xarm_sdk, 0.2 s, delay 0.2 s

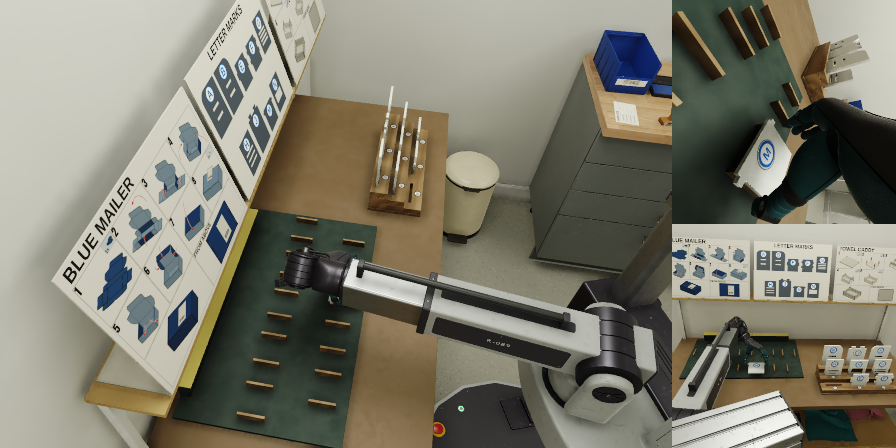R 490 -371 59, -43 16 -89, -36 -93 0, 93, tips 15 -8 122, 21 102 119, 4 103 123, -12 104 119, -28 100 99. Base. Camera 676 371 1139, -14 -65 -75, -98 19 3
arm.set_servo_cartesian([490.2, -371.4, 58.7, 179.8, 27.0, -21.0])
arm.set_gripper_position(850)
arm.move_thumb(15.2, -8.3, 121.9)
arm.move_index(20.9, 102.3, 119.4)
arm.move_middle(4.0, 103.1, 122.7)
arm.move_ring(-12.4, 103.8, 119.2)
arm.move_little(-28.3, 100.2, 99.0)
base.move(0.0, 0.0, 0.0)

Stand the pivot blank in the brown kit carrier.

arm.set_servo_cartesian([489.3, -372.4, 56.7, 179.8, 27.0, -21.0])
arm.move_thumb(15.2, -8.5, 121.8)
arm.move_index(20.8, 102.4, 120.0)
arm.move_middle(4.0, 103.4, 123.5)
arm.move_ring(-12.4, 103.4, 119.6)
base.move(0.1, 0.0, 0.0)
